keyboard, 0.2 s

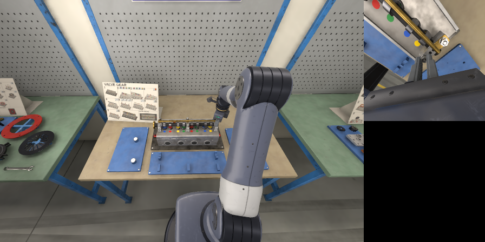R 215 603 523, -1 100 -1, 46 1 89, 12. Base. Head 0 48. Camera 778, 0 74 67, 100 0 0

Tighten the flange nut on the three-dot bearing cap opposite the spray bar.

> e22 x5
